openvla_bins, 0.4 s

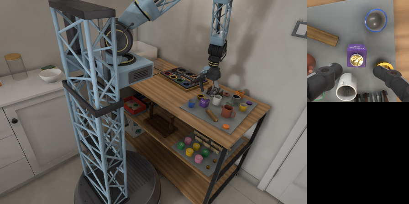R 346 -70 1215, -5 83 56, -56 -49 67, 52, tips 0 -39 175, 30 123 158, 0 36 178, -30 122 159. Base. Camera 1499, 5 -83 -55

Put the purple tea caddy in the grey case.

128 136 131 130 130 129 87 128 128 128 128 128 128 128 128 128 128 128 128 128 128 128
